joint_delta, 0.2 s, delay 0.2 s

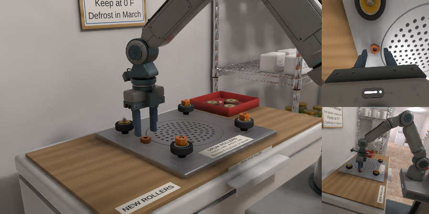R joints -6 32 12 100 -9 48 22, 562 132 64, 1 0 -100, 0 -100 0, 45. Torso joints 489. Camera -137 674 381, 73 -63 -27, -66 -75 -4

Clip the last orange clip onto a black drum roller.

R500505499499499497500500
